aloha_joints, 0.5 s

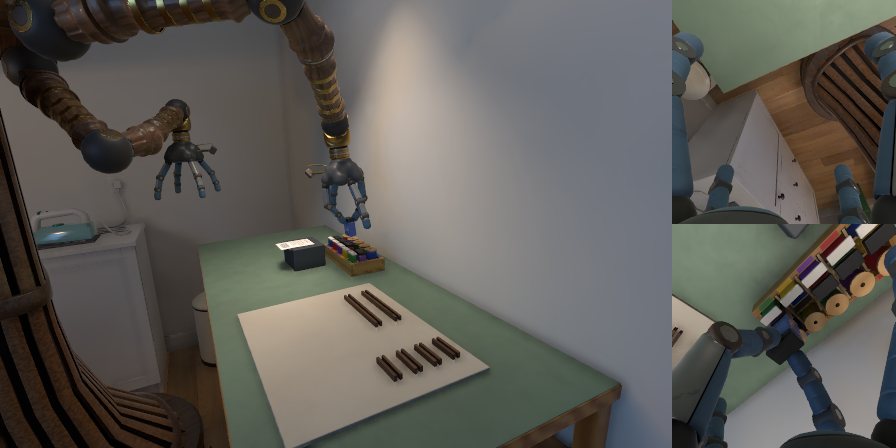R joints 57 95 -121 96 87 -55 62, 696 -429 177, 10 -3 -99, 92 -37 10, 18, tips 0 -18 179, 124 0 173, 0 20 180, -124 0 173. L joints -85 58 95 137 -63 -110 41, 447 139 252, 0 0 -100, 0 -100 0, 195, tips 0 110 179, 110 0 179, 0 -110 179, -110 0 179. Torso joints 457. Base. Camera -55 -1157 409, 67 70 -24, 71 -70 -5
[-1.481, 1.004, 1.655, 2.389, -1.107, -1.920, 0.723, 1.00, 0.000, 0.110, 0.179, 0.110, 0.000, 0.179, 0.000, -0.110, 0.179, -0.110, 0.000, 0.179, 0.992, 1.661, -2.111, 1.669, 1.514, -0.963, 1.075, 0.09, 0.000, -0.018, 0.179, 0.124, 0.000, 0.173, 0.000, 0.020, 0.180, -0.124, 0.000, 0.173, 0.457, 0.000, 0.000, 0.000]

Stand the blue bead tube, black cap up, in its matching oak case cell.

[-1.483, 1.004, 1.654, 2.391, -1.108, -1.921, 0.722, 1.00, 0.000, 0.110, 0.179, 0.110, 0.000, 0.179, 0.000, -0.110, 0.179, -0.110, 0.000, 0.179, 0.913, 1.584, -2.127, 1.565, 1.454, -0.942, 1.110, 0.02, 0.000, -0.012, 0.176, 0.124, 0.000, 0.173, 0.000, 0.010, 0.175, -0.124, 0.000, 0.173, 0.457, 0.000, 0.000, 0.000]
